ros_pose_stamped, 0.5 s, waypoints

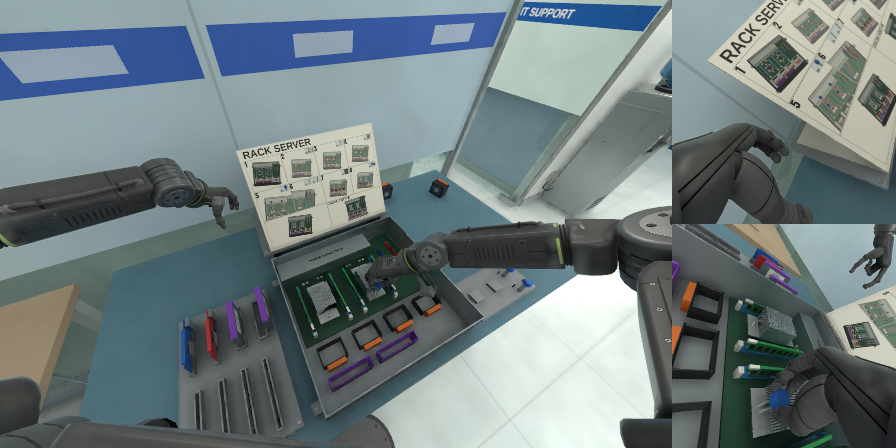R 449 -90 71, 1 -1 -100, 15 99 -1, 9, tips 7 31 103, 23 51 105, 5 55 105, -8 27 56, -17 33 45. L 545 330 217, 1 0 -100, -100 -1 -1, 58, tips 13 -4 105, 20 -75 105, 6 -74 105, -8 -34 56, -18 -33 50. Base. Camera 133 6 636, 69 6 -72, 8 -100 0
right_pose: {position: {x: 0.4486, y: -0.0896, z: 0.0708}, orientation: {x: 0.077, y: 0.997, z: -0.005, w: 0.004}}
right_gripper: {position: 0.0094}
right_thumb: {thumb_x: 0.0069, thumb_y: 0.0309, thumb_z: 0.1031}
right_index: {index_x: 0.0230, index_y: 0.0507, index_z: 0.1047}
right_middle: {middle_x: 0.0052, middle_y: 0.0552, middle_z: 0.1054}
right_ring: {ring_x: -0.0077, ring_y: 0.0274, ring_z: 0.0562}
right_little: {little_x: -0.0174, little_y: 0.0330, little_z: 0.0449}
left_pose: {position: {x: 0.5447, y: 0.3299, z: 0.2172}, orientation: {x: -0.709, y: 0.705, z: -0.002, w: 0.001}}
left_gripper: {position: 0.0576}
left_thumb: {thumb_x: 0.0126, thumb_y: -0.0041, thumb_z: 0.1046}
left_index: {index_x: 0.0201, index_y: -0.0747, index_z: 0.1054}
left_middle: {middle_x: 0.0056, middle_y: -0.0740, middle_z: 0.1047}
left_ring: {ring_x: -0.0080, ring_y: -0.0336, ring_z: 0.0556}
left_little: {little_x: -0.0182, little_y: -0.0330, little_z: 0.0498}
base: {forward: 0.0000, left: 0.0000, turn_left: 0.000}

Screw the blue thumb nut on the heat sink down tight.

right_pose: {position: {x: 0.4481, y: -0.0871, z: 0.0711}, orientation: {x: 0.370, y: 0.929, z: 0.000, w: 0.003}}
right_gripper: {position: 0.0000}
right_thumb: {thumb_x: 0.0181, thumb_y: 0.0640, thumb_z: 0.0841}
right_index: {index_x: 0.0179, index_y: 0.0367, index_z: 0.0993}
right_middle: {middle_x: 0.0048, middle_y: 0.0416, middle_z: 0.1001}
right_ring: {ring_x: -0.0077, ring_y: 0.0274, ring_z: 0.0561}
right_little: {little_x: -0.0172, little_y: 0.0331, little_z: 0.0448}
left_pose: {position: {x: 0.5458, y: 0.3303, z: 0.2163}, orientation: {x: -0.709, y: 0.705, z: -0.003, w: 0.000}}
left_gripper: {position: 0.0579}
left_thumb: {thumb_x: 0.0127, thumb_y: -0.0045, thumb_z: 0.1046}
left_index: {index_x: 0.0201, index_y: -0.0748, index_z: 0.1054}
left_middle: {middle_x: 0.0055, middle_y: -0.0742, middle_z: 0.1047}
left_ring: {ring_x: -0.0080, ring_y: -0.0336, ring_z: 0.0557}
left_little: {little_x: -0.0181, little_y: -0.0330, little_z: 0.0499}
base: {forward: 0.0003, left: -0.0001, turn_left: 0.000}
